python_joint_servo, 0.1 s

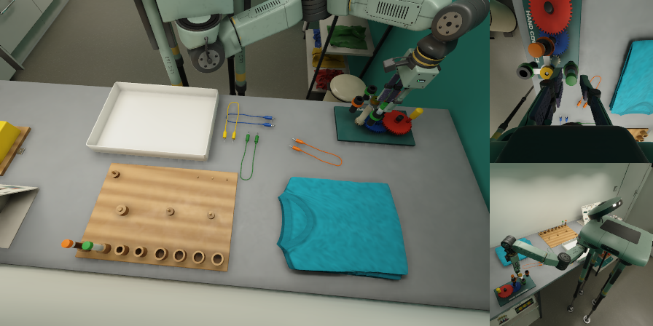R joints -97 106 79 72 78 105 129, 527 507 196, 0 -1 -100, 96 -29 1, 31. Torso joints 617. Base. Camera 884 -15 720, -43 10 -90, 22 98 0
arm.servo_j([-1.691, 1.846, 1.374, 1.248, 1.356, 1.837, 2.254])
arm.gripper.move(0.031)
torso.move(0.617)
base.move(0.000, 0.000, 0.000)

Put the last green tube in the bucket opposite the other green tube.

arm.servo_j([-1.688, 1.878, 1.347, 1.265, 1.325, 1.866, 2.219])
